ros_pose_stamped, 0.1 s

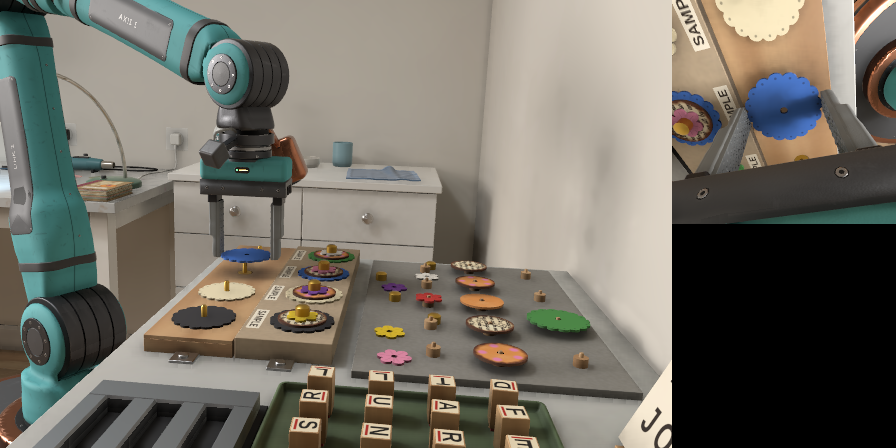R 445 -95 51, 1 0 -100, -97 -25 -1, 66. Camera 847 -838 264, -34 92 -21, 93 36 3
pose: {position: {x: 0.4454, y: -0.0949, z: 0.0512}, orientation: {x: -0.792, y: 0.611, z: -0.001, w: 0.003}}
gripper: {position: 0.0659}

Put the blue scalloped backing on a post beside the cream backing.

pose: {position: {x: 0.4429, y: -0.0946, z: 0.0488}, orientation: {x: -0.791, y: 0.611, z: 0.000, w: 0.003}}
gripper: {position: 0.0628}
